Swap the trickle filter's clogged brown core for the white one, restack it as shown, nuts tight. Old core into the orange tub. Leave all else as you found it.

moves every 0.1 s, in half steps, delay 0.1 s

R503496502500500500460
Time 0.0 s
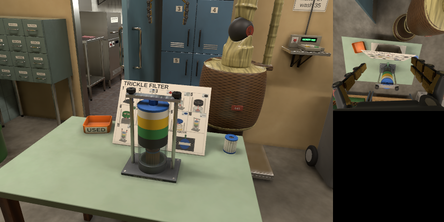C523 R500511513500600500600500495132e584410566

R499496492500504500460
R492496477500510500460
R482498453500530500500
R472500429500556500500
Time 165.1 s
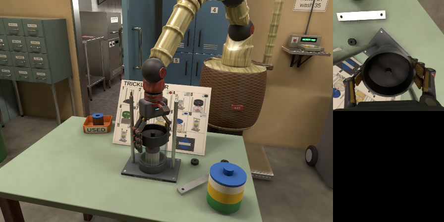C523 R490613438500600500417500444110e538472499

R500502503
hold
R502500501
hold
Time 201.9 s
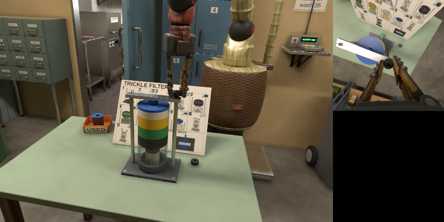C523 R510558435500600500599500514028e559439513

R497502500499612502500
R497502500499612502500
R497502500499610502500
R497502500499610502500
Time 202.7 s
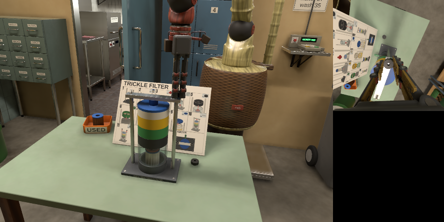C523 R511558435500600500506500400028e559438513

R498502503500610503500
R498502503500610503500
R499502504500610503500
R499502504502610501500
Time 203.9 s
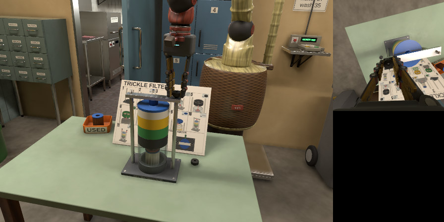C523 R510558435500600500406500535028e559438513

R502502504502502501512
R502502504502504501500
hold
R503500502502498501500
R503494502500472500500
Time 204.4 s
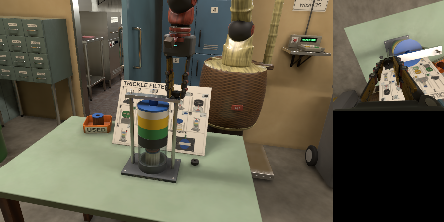C523 R510559435500600500407500537035e559439513

R503492502500444500500
R502494504500420500500
R502496504500406500500
R502496504500400500500
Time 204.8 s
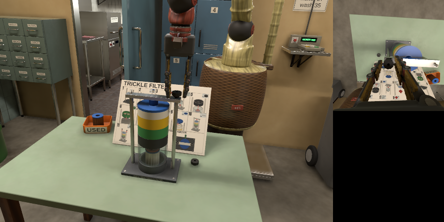C523 R510558435500600500400500500040e559438513

R502494501500398500500
R503494502500398500500
R502496504500398500500
R502496504500398500500
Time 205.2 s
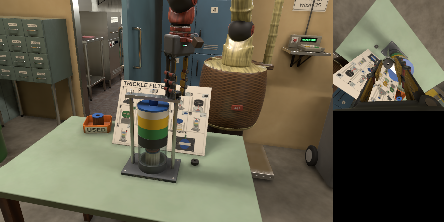C523 R510558435500600500428500430041e559438513

R500496503501398498500
R500496503501398498500
R500496503500398500500
R500496503500398500500
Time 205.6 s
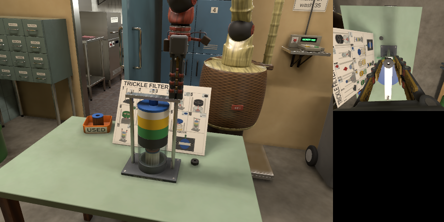C523 R510558435500600500498500400040e559438513

R503496502500398500500
R502496501500398500500
R502496501500398500500
R502496501500398500500
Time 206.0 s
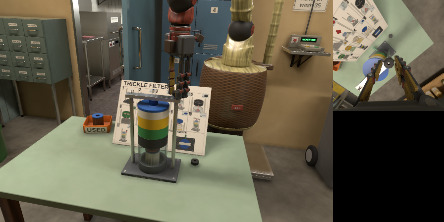C523 R510558435500600500568500427040e559438513

R502496501500398500500
R503496502500398500500
R503496502500396500500
R502496501500396500500
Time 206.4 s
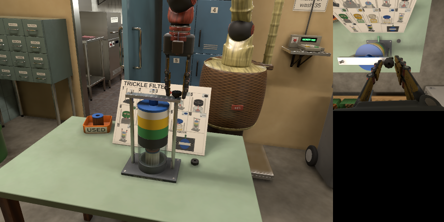C523 R510558435500600500600500496040e559438513

R502496501500398500500
R503498502500398500500
R503496502500398500500
R503496502500398500500
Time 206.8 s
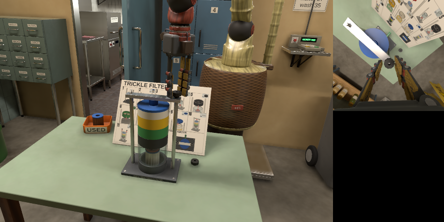C523 R510558435500600500574500567040e559438513

R503496502500398500500
R503496502500398500500
R503496502500400500500
R503496502500414500500
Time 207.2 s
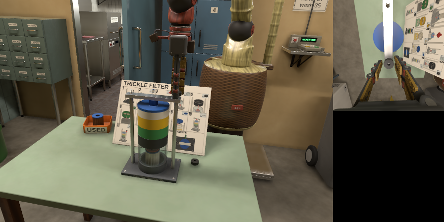C523 R510558435500600500506500600040e559438513

R503496502500432500500
R503496502500460500500
hold
hold
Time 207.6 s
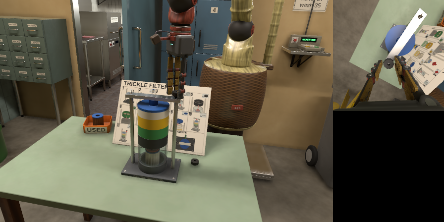C523 R510558435500600500456500590040e559438513

hold
R500496503500502500480
hold
R502498501500502500500
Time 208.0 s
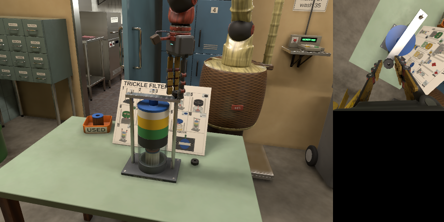C523 R510558435500600500456500590041e559438513

R502498501500508500500
R503496502499532502500
R502496504499560502500
R502496501497584500500
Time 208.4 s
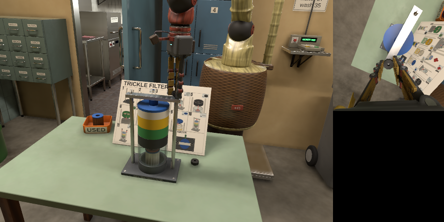C523 R510558435499600500472500596029e559439513

R502496501500602500500
R502496501500608500500
R503496500499610502500
R501496498499610502500
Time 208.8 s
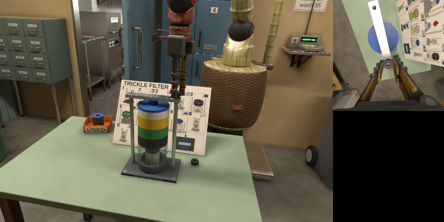C523 R510558435500600501546500589028e559439513

R501496498499610502500
R500496500499610502500
R498496499499610502500
R498496499499608502500
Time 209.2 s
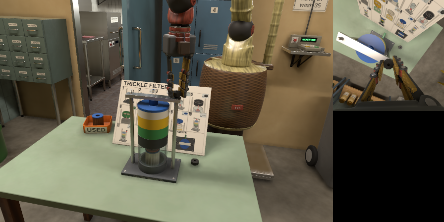C523 R510559436501600500597499526028e559439513

R498496499500608503500
R498496499500610503500
R498496499500610503500
R497496500499610504500
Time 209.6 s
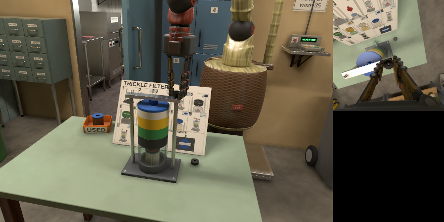C523 R511559436501600500584499447028e558439513

R497496500500610503500
R497496500500610503500
R496496502500610503500
R496496502500610503500
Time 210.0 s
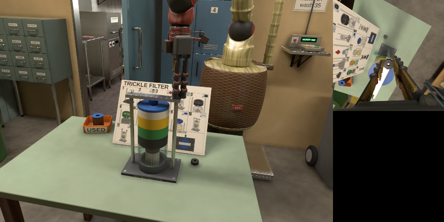C523 R511559435501600500517499402028e559439513

R498496503502610504500
R498496503503608502500
R498496503502608501500
R498496503502610501500
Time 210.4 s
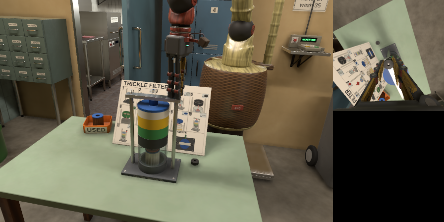C523 R511559435500600499439500420028e559438513

R499496504502610501500
R499496504502610501500
R499496504502608501500
R501496506502594501500
